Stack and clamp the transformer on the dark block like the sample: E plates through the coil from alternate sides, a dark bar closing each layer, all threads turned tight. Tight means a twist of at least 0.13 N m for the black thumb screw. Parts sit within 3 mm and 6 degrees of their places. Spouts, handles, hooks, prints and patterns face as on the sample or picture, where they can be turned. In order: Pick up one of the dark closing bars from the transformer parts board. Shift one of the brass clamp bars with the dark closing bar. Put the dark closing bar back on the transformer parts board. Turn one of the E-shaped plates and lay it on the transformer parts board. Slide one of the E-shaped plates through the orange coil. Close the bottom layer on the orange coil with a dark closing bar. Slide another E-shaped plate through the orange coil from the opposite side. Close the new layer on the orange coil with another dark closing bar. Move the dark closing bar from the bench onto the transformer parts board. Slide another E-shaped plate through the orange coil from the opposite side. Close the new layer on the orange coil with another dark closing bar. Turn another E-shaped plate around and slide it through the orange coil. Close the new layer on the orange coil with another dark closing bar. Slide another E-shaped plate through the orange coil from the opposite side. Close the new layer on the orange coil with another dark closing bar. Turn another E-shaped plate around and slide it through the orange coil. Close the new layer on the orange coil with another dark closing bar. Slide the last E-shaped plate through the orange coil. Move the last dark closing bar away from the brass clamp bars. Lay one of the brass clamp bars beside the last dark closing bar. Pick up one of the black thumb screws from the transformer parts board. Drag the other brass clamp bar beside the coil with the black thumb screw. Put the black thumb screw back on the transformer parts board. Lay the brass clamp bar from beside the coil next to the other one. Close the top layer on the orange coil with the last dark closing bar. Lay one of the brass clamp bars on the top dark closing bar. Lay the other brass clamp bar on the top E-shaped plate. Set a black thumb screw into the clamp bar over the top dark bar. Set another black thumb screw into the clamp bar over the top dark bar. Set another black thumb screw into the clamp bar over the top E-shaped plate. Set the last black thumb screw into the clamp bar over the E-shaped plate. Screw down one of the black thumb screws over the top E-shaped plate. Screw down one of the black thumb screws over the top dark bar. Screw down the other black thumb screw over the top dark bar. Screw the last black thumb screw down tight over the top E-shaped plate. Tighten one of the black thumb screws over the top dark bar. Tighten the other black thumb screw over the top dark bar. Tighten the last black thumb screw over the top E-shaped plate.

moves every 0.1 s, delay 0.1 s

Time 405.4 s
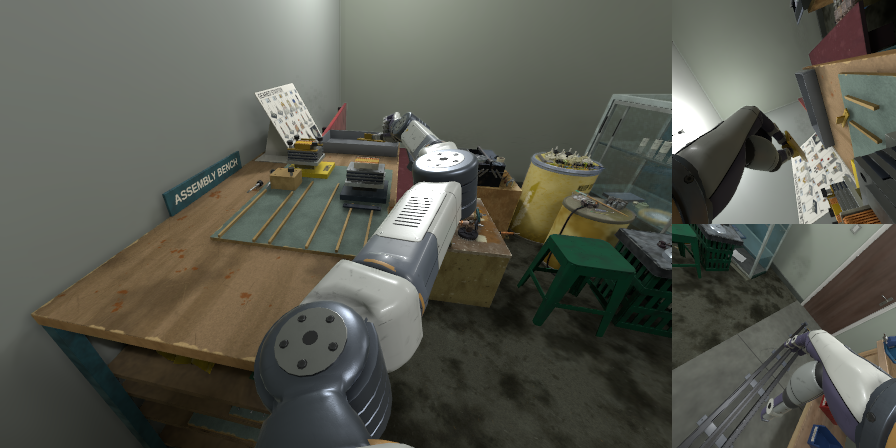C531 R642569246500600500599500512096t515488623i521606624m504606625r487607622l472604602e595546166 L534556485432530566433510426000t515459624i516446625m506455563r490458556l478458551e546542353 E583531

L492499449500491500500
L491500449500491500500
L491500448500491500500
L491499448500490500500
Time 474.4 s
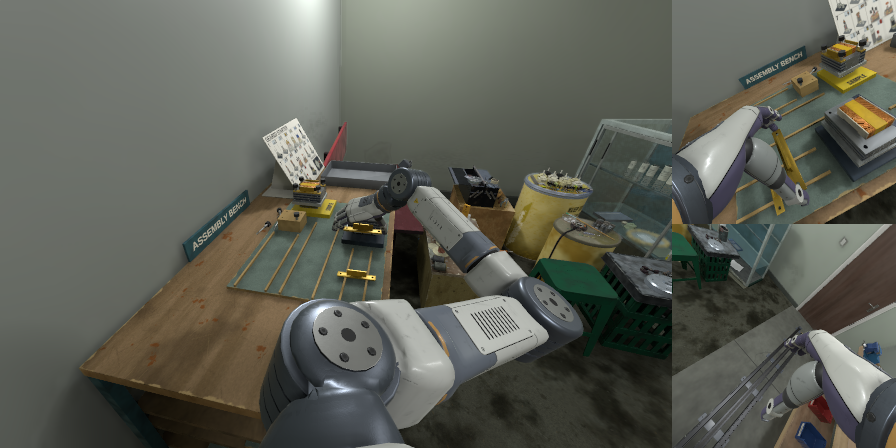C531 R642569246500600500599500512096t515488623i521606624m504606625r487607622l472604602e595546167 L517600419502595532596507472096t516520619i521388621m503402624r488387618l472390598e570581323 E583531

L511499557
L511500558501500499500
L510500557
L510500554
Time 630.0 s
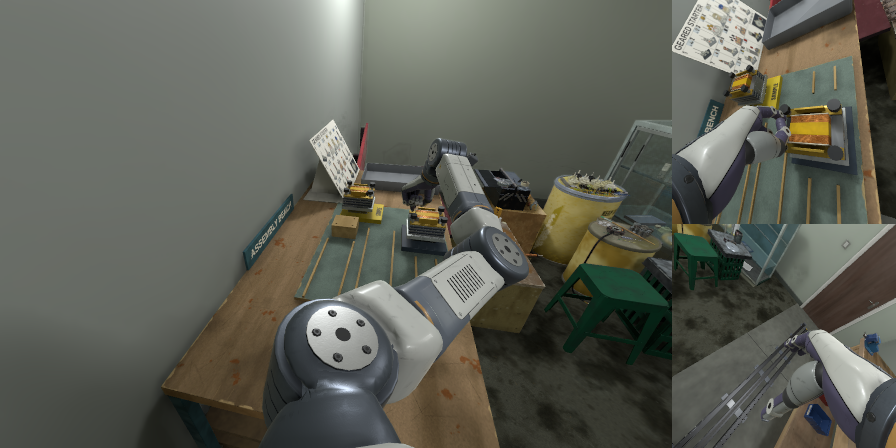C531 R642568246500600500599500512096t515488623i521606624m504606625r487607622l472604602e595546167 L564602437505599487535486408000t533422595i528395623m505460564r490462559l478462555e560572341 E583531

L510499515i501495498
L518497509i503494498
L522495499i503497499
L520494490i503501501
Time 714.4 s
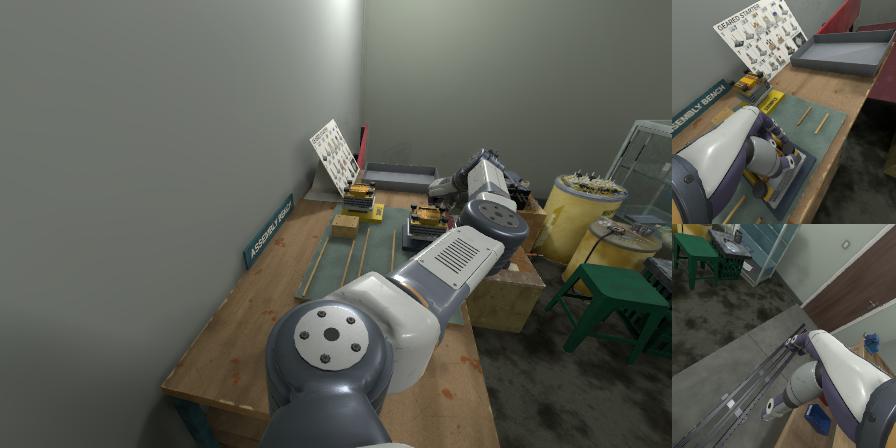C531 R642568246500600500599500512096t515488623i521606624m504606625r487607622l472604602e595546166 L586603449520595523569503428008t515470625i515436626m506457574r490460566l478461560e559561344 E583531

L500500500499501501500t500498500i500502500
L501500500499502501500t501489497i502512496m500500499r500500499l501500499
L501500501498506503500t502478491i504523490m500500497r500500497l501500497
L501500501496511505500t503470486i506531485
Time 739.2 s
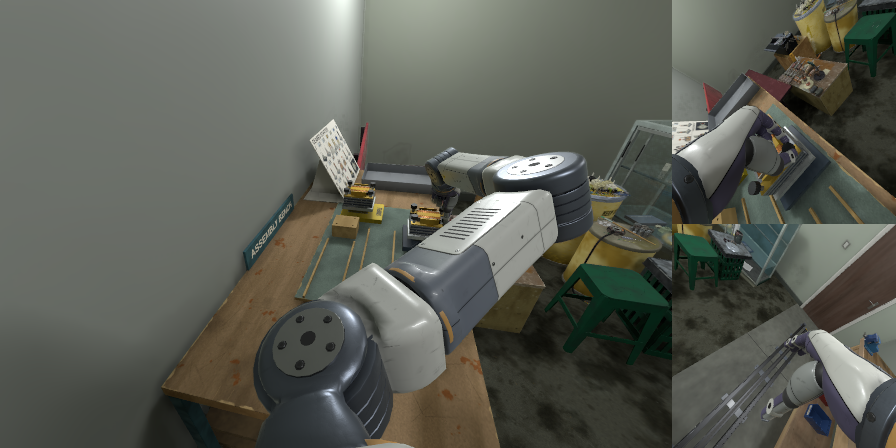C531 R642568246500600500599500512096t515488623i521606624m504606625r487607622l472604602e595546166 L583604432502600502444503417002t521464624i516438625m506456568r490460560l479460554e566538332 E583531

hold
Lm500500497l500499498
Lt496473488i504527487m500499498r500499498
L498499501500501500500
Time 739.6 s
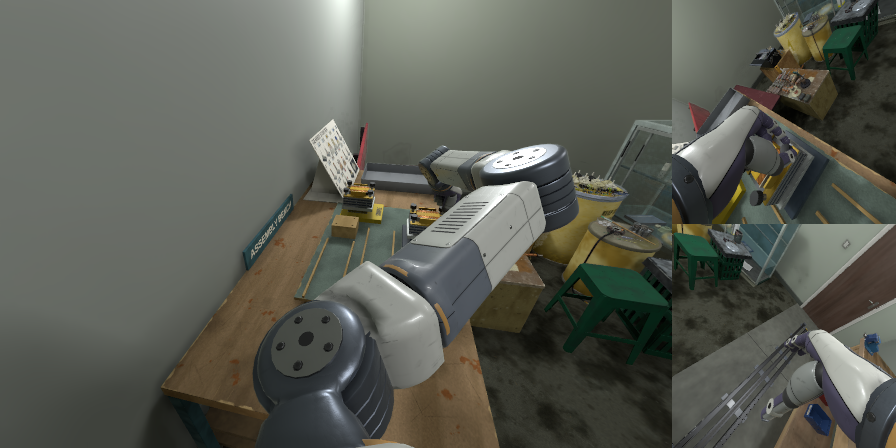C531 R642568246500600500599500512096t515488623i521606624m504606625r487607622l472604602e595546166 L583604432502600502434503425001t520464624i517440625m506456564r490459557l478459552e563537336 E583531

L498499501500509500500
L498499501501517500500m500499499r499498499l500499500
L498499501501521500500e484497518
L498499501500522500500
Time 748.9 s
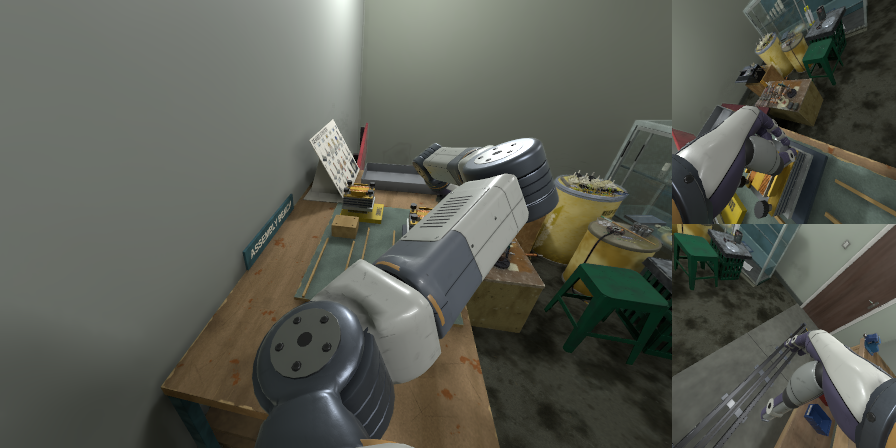C531 R642568246500600500599500512096t515488623i521606624m504606625r487607622l472604602e595546167 L584604431503600501417503445000t520462623i517445623m506456567r490460559l479460554e559536340 E583531

Lt498479490i503518491m500500497l500499498
L493502504500503500500i504518491
L494502504t493504503i498490503m500500509r500501509l500502508
hold
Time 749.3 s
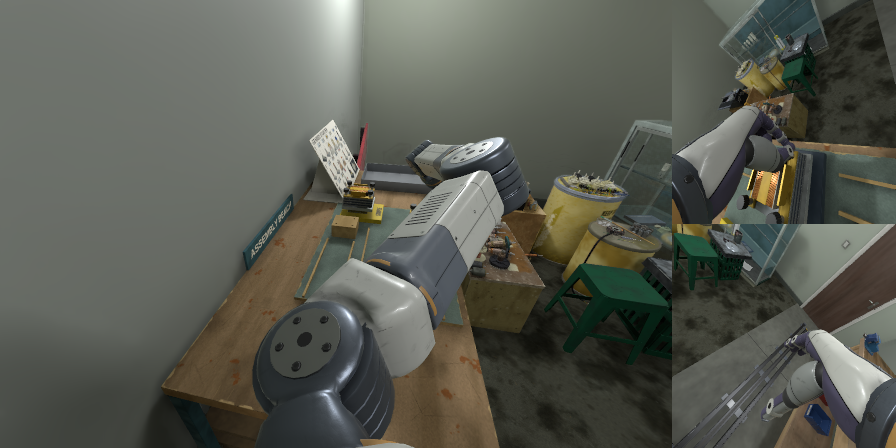C531 R642568246500600500599500512096t515488623i521606624m504606625r487607622l472604602e595546167 L584603431505600501407505463000t522455621i517447623m507456564r490459557l478459552e553538347 E583531

Lt493506503i499493502m500500506r500500505l500501504
Lt491523502i499491501m500500502r500500502l500500502
L495504504500498502500t490527502m500500501r500500501
Lt488530502
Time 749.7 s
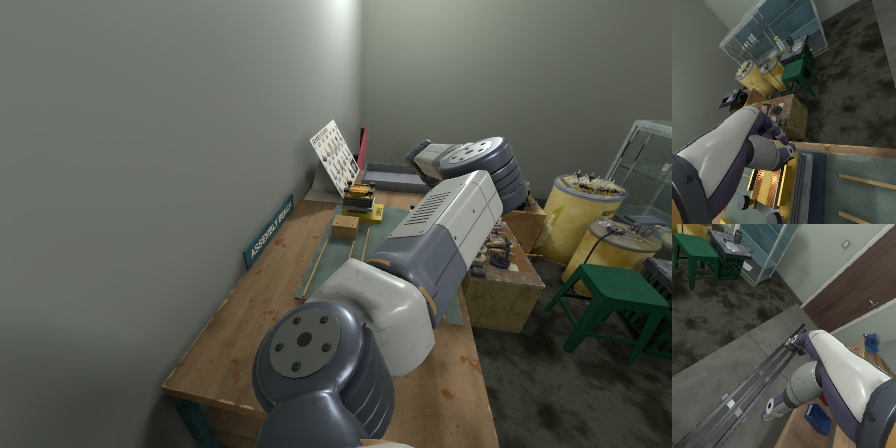C531 R642568246500600500599500512096t515488623i521606624m504606625r487607622l472604602e595546167 L584602431505600501407505463000t522458622i515436625m507457573r490460565l478461559e553538347 E583531

Lt489524500
L498502501500499501500t499502500
L500500500500498500500t503492500
L501500499500484500500t504489501
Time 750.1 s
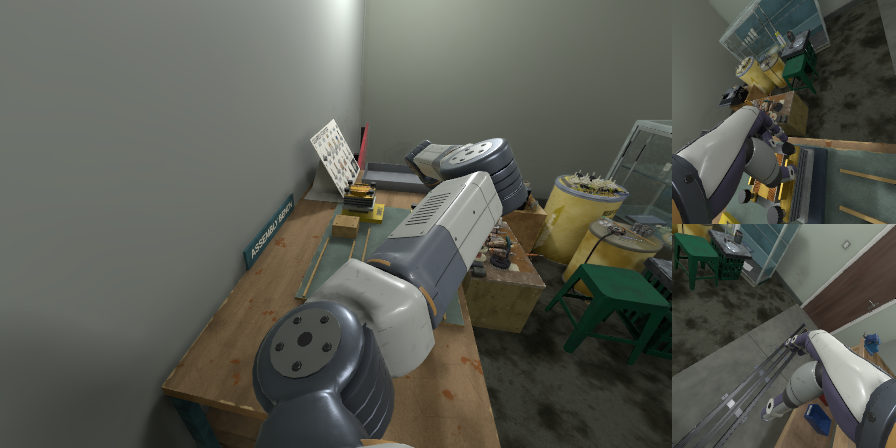C531 R642568246500600500599500512096t515488623i521606624m504606625r487607622l472604602e595546166 L583604432503600501408503461024t511483624i515433625m507457574r490460566l478461560e553538346 E583531

L500500500500463501500e528493469
L501500499500452501500
L501499499501452500500t501499500e532507462
L501500500501455500500
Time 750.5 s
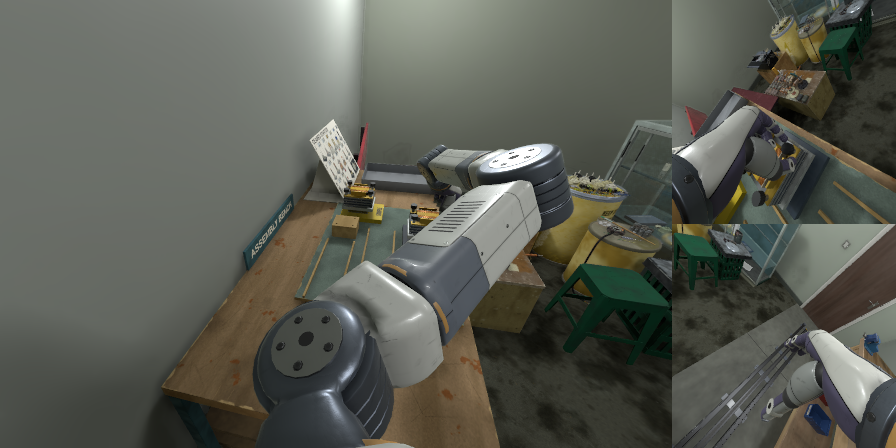C531 R642568246500600500599500512096t515488623i521606624m504606625r487607622l472604602e595546166 L583604432502600502438503421015t514474624i515433625m507457574r490460566l478461560e562537337 E583531

L500500501500457501500
L500500501500459501500
L500500500501464500500
L500500500501478500500
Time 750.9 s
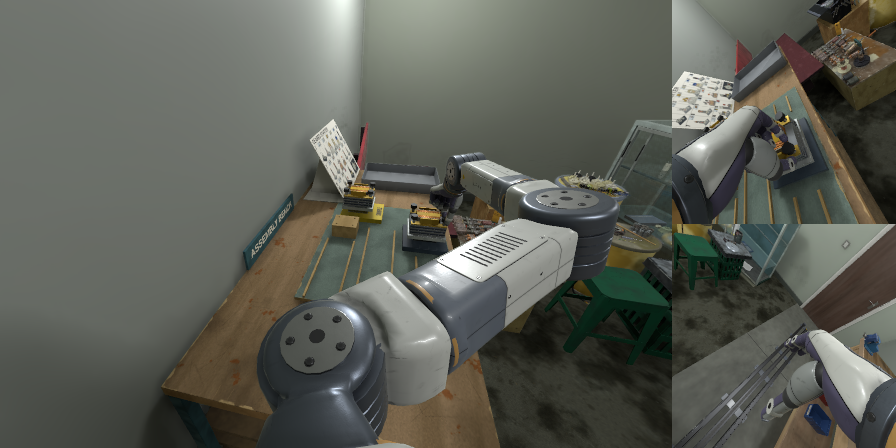C531 R642568246500600500599500512096t515488623i521606624m504606625r487607622l472604602e595546166 L583603432500600503494503400015t515474624i515433625m507457574r490460566l478461560e572547326 E583531

L500500500500492500500
hold
hold
hold
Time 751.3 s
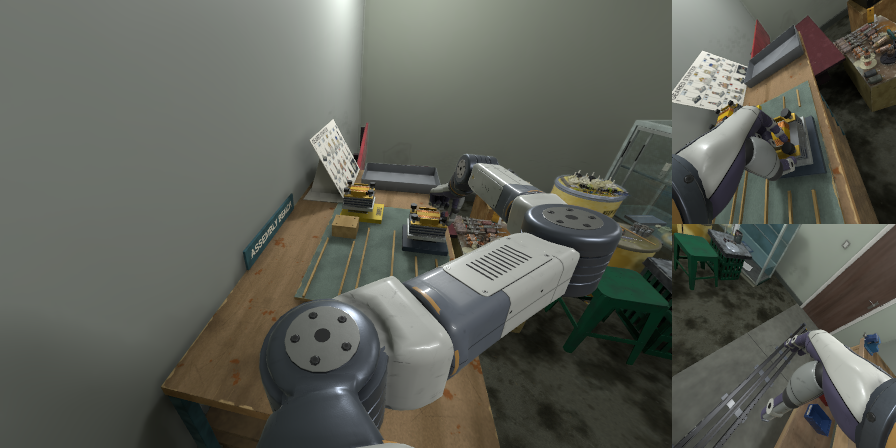C531 R642568246500600500599500512096t515488623i521606624m504606625r487607622l472604602e595546166 L583603432500600503507503400015t515474624i515433625m507457574r490460566l478461560e573553324 E583531

L501500500t500499500i500501500
Lt500495500i500505500
L500500500500501500500
Lt500495500i500505500
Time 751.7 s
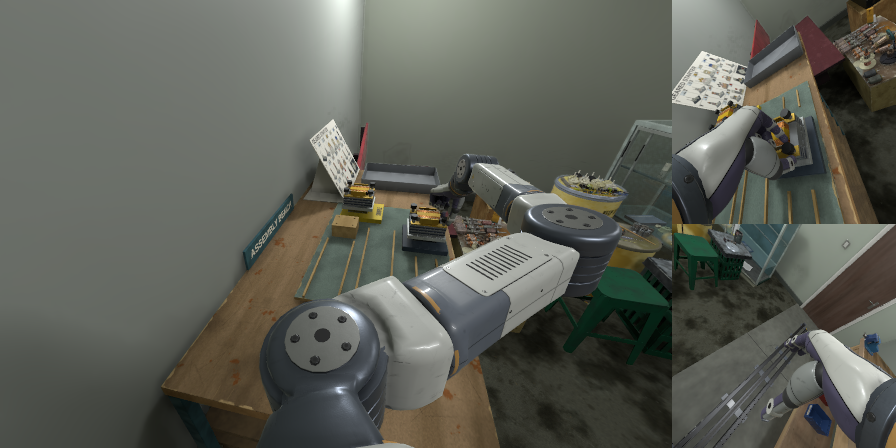C531 R642568246500600500599500512096t515488623i521606624m504606625r487607622l472604602e595546166 L583603432500600503507503400011t515472624i515435625m507457574r490460566l478461560e573553324 E583531

L500500500500501500500t500496500i500501500
L500500500500502500500t500496500
L500500500500503500500t500500499i500502500
L500500500500506500500t501490497i502514496m500500499r500500498l501500499e499492502
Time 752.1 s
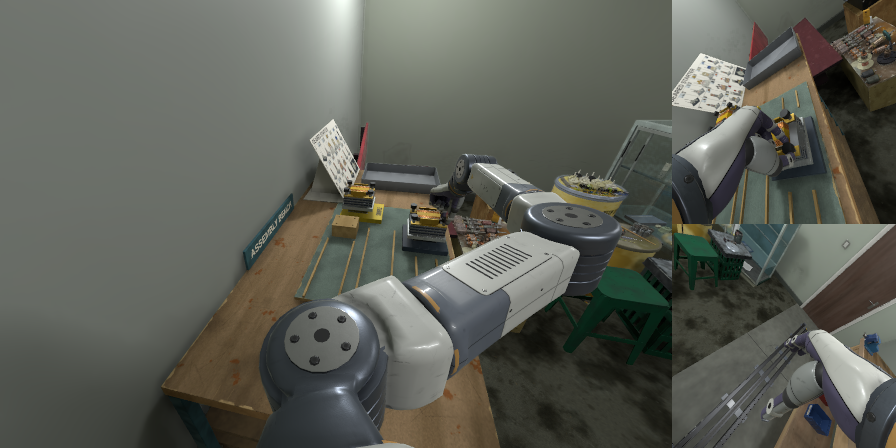C531 R642568246500600500599500512096t515488623i521606624m504606625r487607622l472604602e595546166 L583603432500600503504503400007t515468625i515436626m507457574r490460566l478461560e573552324 E583531

L500500500500510500500t502479492i504525491m500500497r500500497l501500497
L500500499500518500500t503470487i506531485
L500500499500526500500i506530486m500500497r500500497l501500497
L500500499500530500500m500500497r500500497l501499497e486469515
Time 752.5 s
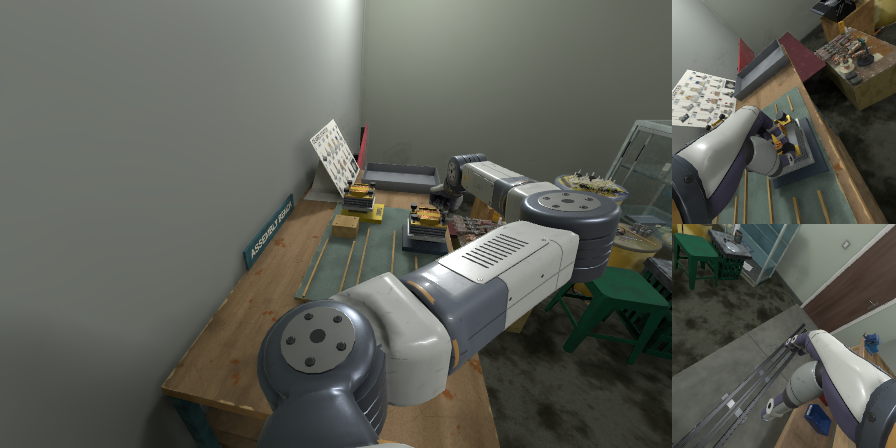C531 R642568246500600500599500512096t515488623i521606624m504606625r487607622l472604602e595546166 L583604432500600503485503401004t517466624i515438625m507456571r490460563l479461557e572548325 E583531

L501500499500532500500m500500497
L502500499500532500500t497472488m500500497r500500497l500500498
L501500499500530500500t496473488m500500497r500500497l500500498
L501499499500519499500
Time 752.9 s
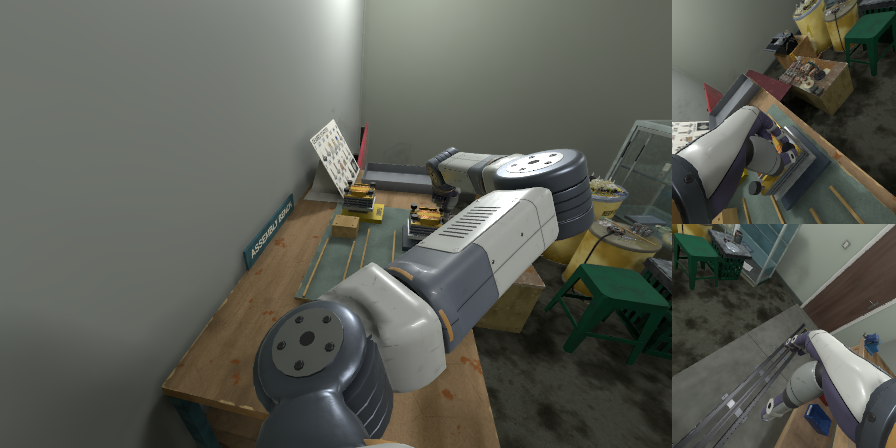C531 R642568246500600500599500512096t515488623i521606624m504606625r487607622l472604602e595546166 L583604432501600503444503417003t521465623i515438625m507456568r491460560l479461554e566537332 E583531

L501499499500508499500t494474488i506531485m500500497r499499498l500499498
hold
Lt492474488m500500497r500499498
L501500499499502500500
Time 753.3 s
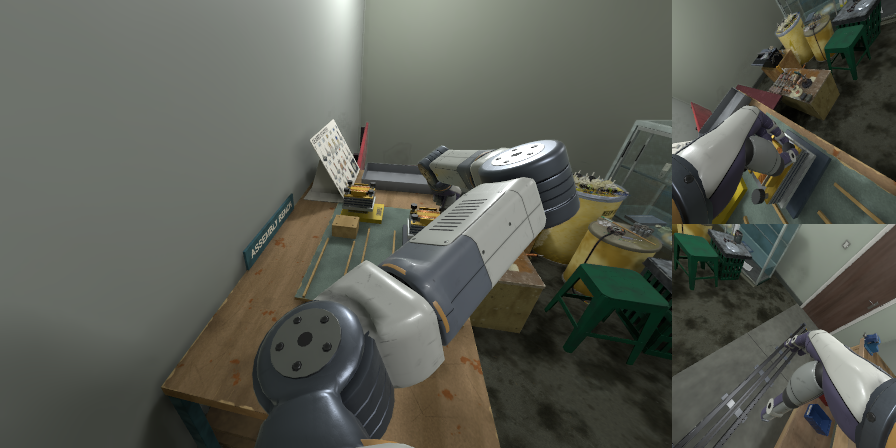C531 R642568246500600500599500512096t515488623i521606624m504606625r487607622l472604602e595546166 L583604432503600503435504424003t522465623i515438625m507456565r490459558l479460552e563536336 E583531

L501500499499509500500t491474488m500499498r500499499l500499499
L501499499500517501500
L498499501501521501500
L496499503500520500500t496474488i505526487r499498499
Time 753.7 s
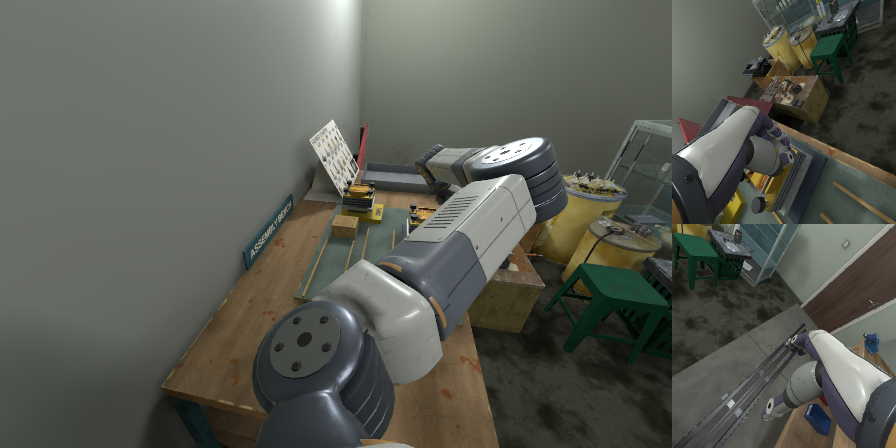C531 R642568246500600500599500512096t515488623i521606624m504606625r487607622l472604602e595546167 L584604431503600502423503436000t517464623i517445624m507455562r490459556l478459551e560536339 E583531

L493500505500513500500t502474489i503518491
Li503514493
L494501507t503474488
Lt498497501i498492505m499501512r500503510l501502509
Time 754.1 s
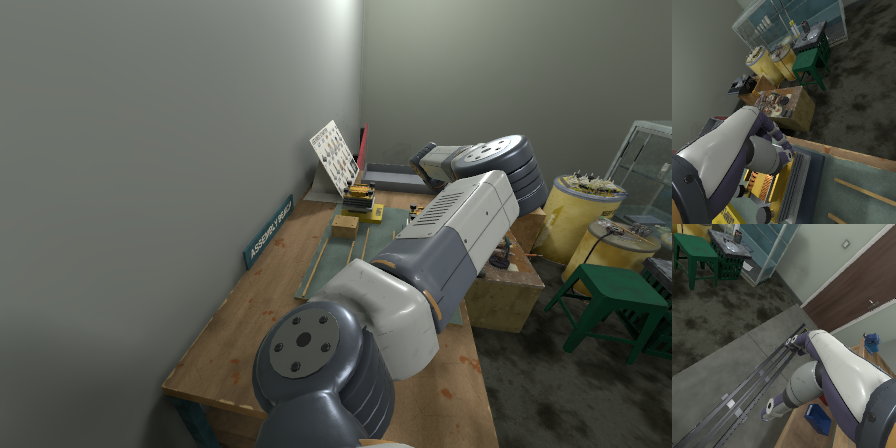C531 R642568246500600500599500512096t515488623i521606624m504606625r487607622l472604602e595546167 L584603431504600501414504449000t517462623i518453621m507455562r490457556l478459551e557536343 E583531

Lt498508501i497483504m499501509r500502507l501502506
Lt498511501i497478504
L494503508501498501500t499510500i497475503m500500504r500500502l500500502
Li496474504m500500502
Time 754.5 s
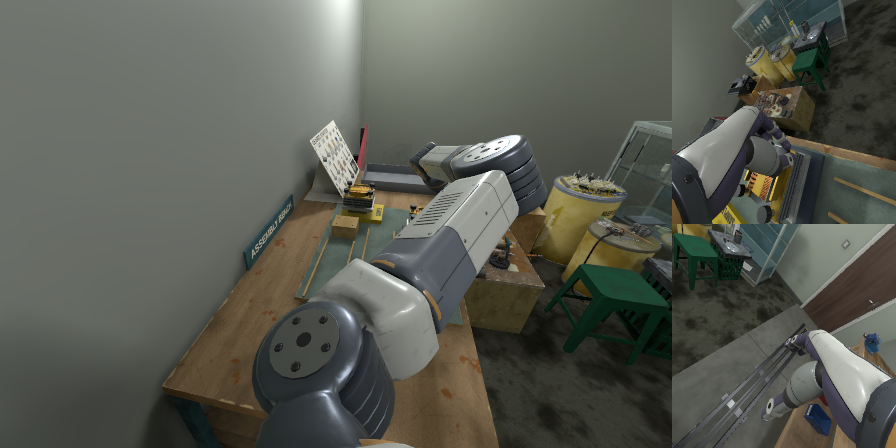C531 R642568246500600500599500512096t515488623i521606624m504606625r487607622l472604602e595546167 L584603431504600501414504450002t515470624i518449621m506456571r490459563l479461557e557536344 E583531

L496503508501497501500i495472505m500500502r500500502
Li498492501r500500502l500500501e499498501
L500500500500495501500i500505500
L499498498500479501500i501509500
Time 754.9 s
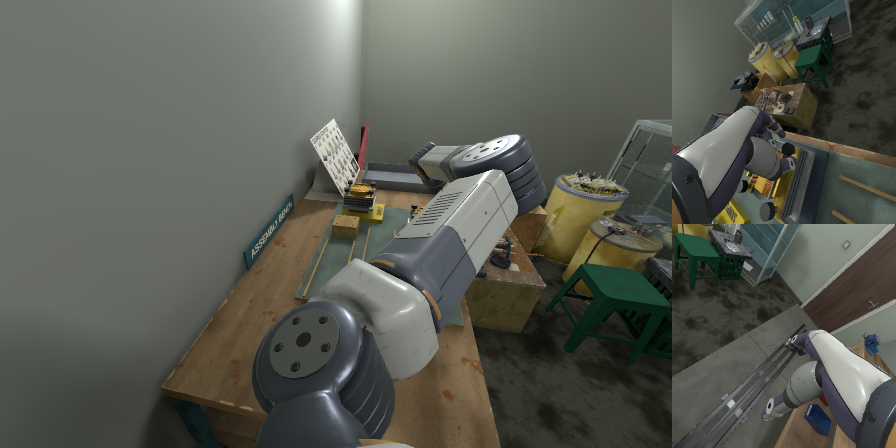C531 R642568246500600500599500512096t515488623i521606624m504606625r487607622l472604602e595546166 L583604432503600502415504447019t515474625i514423626m506457574r490460565l478461559e556536342 E583531

L500499498500462500500
L501500499500455500500i501504500e530508465
L501501500500457501500
L500500501500459501500
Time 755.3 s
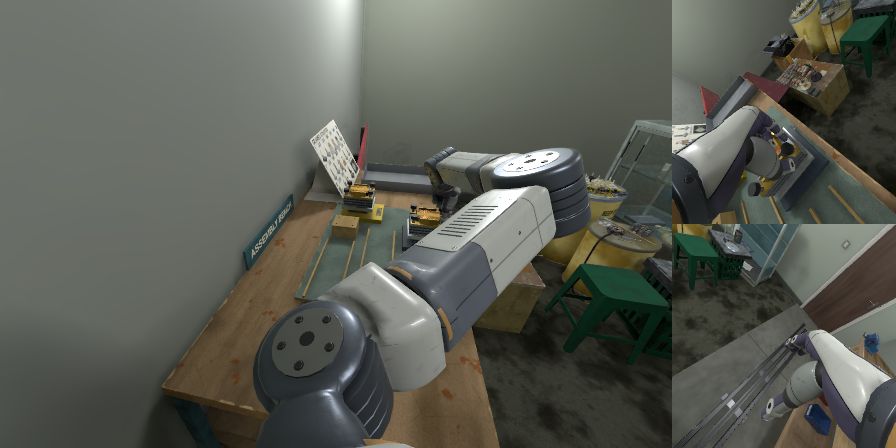C531 R642568246500600500599500512096t515488623i521606624m504606625r487607622l472604602e595546167 L583604432502600502452503412016t515475625i515431626m506457574r490460566l478461559e565537333 E583531

L500500501501459501500
L500500500501463500500
L501500500501477500500
hold
